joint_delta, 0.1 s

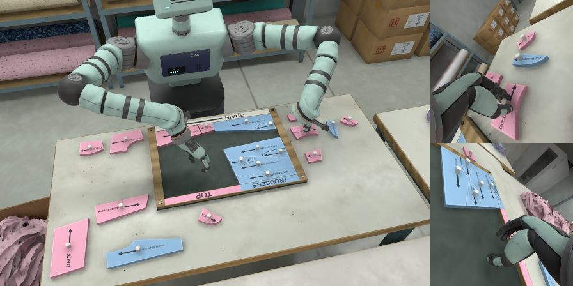R joints 115 56 -95 113 -125 53 -139, 541 -28 48, 0 0 -100, 77 64 0, 38, tips 13 14 105, 20 65 106, 6 65 105. L joints 103 85 -98 106 -128 134 -46, 440 399 18, 0 0 -100, 82 -57 0, 9, tips 13 -27 105, 21 -46 106, 6 -50 105. Torso joints 126. Base. Camera 1248 -110 990, -64 13 -76, 21 98 -1

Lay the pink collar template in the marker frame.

R500500500500500500500499t500500500i500501499m500500500 L500500500500500500500491t500497500i500505499m500504500 B500500500
